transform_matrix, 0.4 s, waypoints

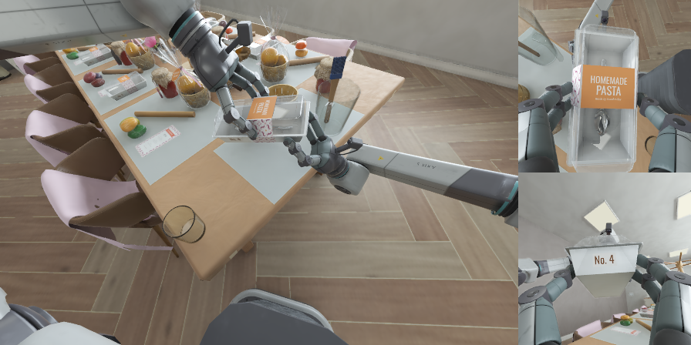R 554 49 958, -4 68 73, 100 4 2, 77, tips 0 -47 146, 12 50 147, -12 45 147. L 554 124 980, -2 -56 -83, -100 -3 5, 84, tips 0 52 145, 12 -50 147, -12 -48 146. Camera 275 25 1211, 51 22 -83, 25 -96 -10
right matrix: 0.012 0.999 -0.040 0.554 -0.732 0.036 0.680 0.049 0.681 0.021 0.732 0.958; gripper: 0.077; thumb: 0.000 -0.047 0.146; index: 0.012 0.050 0.147; middle: -0.012 0.045 0.147
left matrix: 0.046 -0.999 -0.024 0.554 -0.830 -0.025 -0.557 0.124 0.555 0.045 -0.831 0.980; gripper: 0.084; thumb: 0.000 0.052 0.145; index: 0.012 -0.050 0.147; middle: -0.012 -0.048 0.146

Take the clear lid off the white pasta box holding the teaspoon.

right matrix: 0.012 0.999 -0.041 0.554 -0.733 0.036 0.679 0.049 0.680 0.022 0.733 0.959; gripper: 0.058; thumb: 0.000 -0.028 0.144; index: 0.012 0.033 0.146; middle: -0.012 0.028 0.145
left matrix: 0.048 -0.999 -0.023 0.554 -0.832 -0.027 -0.555 0.124 0.553 0.045 -0.832 0.980; gripper: 0.069; thumb: 0.000 0.033 0.144; index: 0.012 -0.036 0.147; middle: -0.012 -0.037 0.146
